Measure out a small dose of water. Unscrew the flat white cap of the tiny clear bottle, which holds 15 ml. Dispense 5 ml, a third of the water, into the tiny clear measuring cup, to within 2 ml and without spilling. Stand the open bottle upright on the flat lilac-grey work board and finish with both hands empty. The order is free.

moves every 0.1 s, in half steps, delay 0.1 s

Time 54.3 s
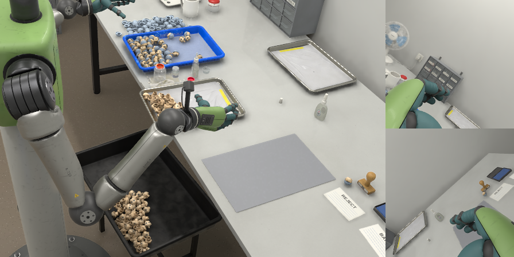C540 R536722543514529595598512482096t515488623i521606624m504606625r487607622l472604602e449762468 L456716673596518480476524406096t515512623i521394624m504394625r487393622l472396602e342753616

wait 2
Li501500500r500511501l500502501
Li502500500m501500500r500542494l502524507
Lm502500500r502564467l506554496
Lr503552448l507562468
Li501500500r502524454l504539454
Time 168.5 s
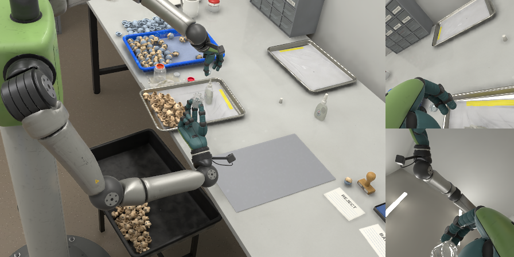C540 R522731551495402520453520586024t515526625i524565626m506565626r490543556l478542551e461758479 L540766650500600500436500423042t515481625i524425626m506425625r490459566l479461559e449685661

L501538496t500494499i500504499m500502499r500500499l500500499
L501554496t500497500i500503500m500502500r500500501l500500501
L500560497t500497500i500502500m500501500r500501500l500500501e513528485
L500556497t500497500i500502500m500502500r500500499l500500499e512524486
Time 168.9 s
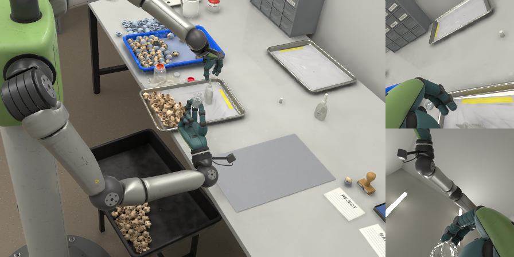C540 R522731551495402520453520586024t515526625i524565626m506565626r490543556l478542551e461758479 L540774649500600500436500423036t515478624i524428625m506427625r490459566l479461559e452690659

L500544497t500499500i500501500m500501500r499500500l500500499e509522489
L499528501t500501500m500502500r500500501l501500500
L500510500r500500501l500500501
Lt500501500
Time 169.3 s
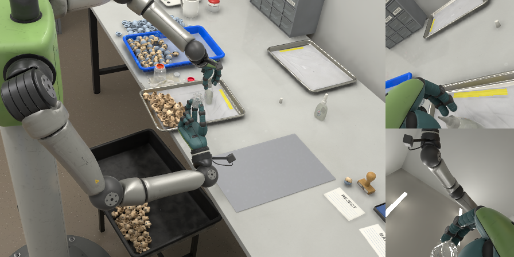C540 R522731551495402520453520586024t515526625i524565626m506565626r490543556l478542551e461758479 L540783649500600500436500423033t515477624i524429626m506428625r490460566l479461559e453694657

hold
Lt500497500i500503500m500502500
Lt500495500i500506500m500504500
Lm500505500
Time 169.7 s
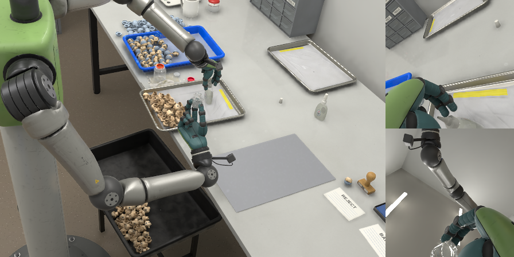C540 R522731551495402520453520586024t515526625i524565626m506565626r490543556l478542551e461758479 L540783649500600500436500423031t515476624i524430626m506430625r490460566l478461560e453694657

Lt500495500i500506500m500505500
Lt500496500i500506500m500505500
Lt500496500i500506500m500505500
Lt500496500i500506500m500505500
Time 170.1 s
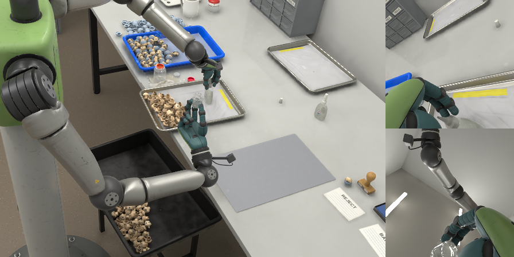C540 R522731551495402520453520586024t515526625i524565626m506565626r490543556l478542551e461758479 L540782649500600500436500423019t515471624i524438626m506436625r490460566l478461560e453694657

Lt500496500i500506500m500505500
Lt500496500i500506500m500505500
Lt500494500i500507500m500505500
Li500508499m500506499
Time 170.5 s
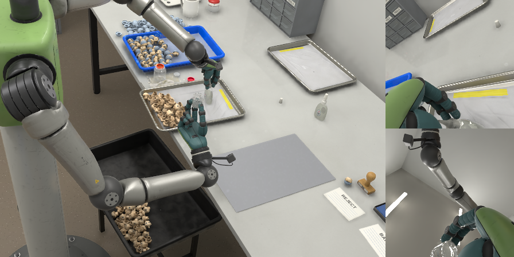C540 R522731551495402520453520586024t515526625i524565626m506565626r490543556l478542551e461758479 L540782649500600500436500423012t515469625i524444626m506440626r490460566l478461560e453694657

Lt500492499i499509498m500507499
Lt500497499m500507499
Lt501492498i498505498m500504498
Lt501487497i498506498m500505497r500500498l501500498
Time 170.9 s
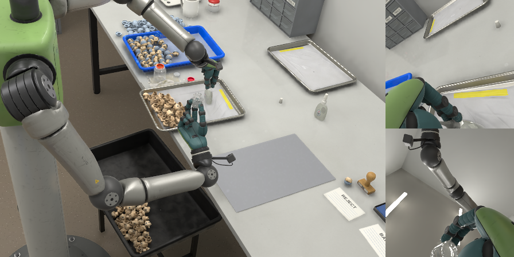C540 R522731551495402520453520586024t515526625i524565626m506565626r490543556l478542551e461758479 L540782649500600500436500423009t514470626i525449626m506443627r490460566l478461560e453694657

Lt501484496i498506498m500506497r500500497
Ll501499497
Lm499507497r500500497l501500497
Lt502486496r500500497
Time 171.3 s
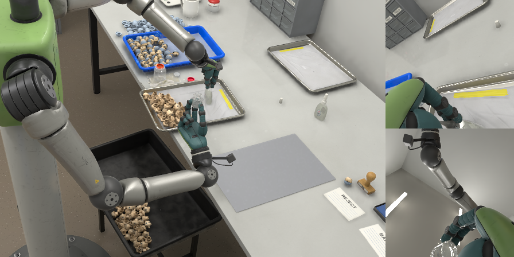C540 R522731551495402520453520586024t515526625i524565626m506565626r490543556l478542551e461758479 L540782649500600500436500423006t514467625i524450626m507442627r490460563l479461557e453694657

Lr500500497l500500498
Lr500500497l500500498
Ll500500498
Lr500499497l500499498
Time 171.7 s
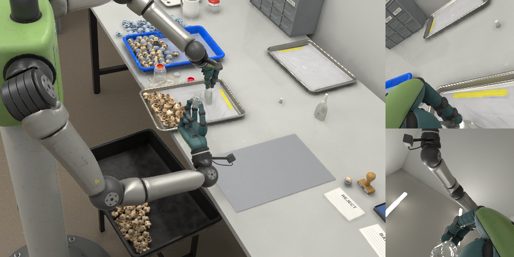C540 R522731551495402520453520586024t515526625i524565626m506565626r490543556l478542551e461758479 L540782649500600500436500423005t514466625i524450626m506442627r490460560l479461554e453694657

Ll500499498
L500496500
L500482500r499499499l500499499
L500462506r499499499l500499499
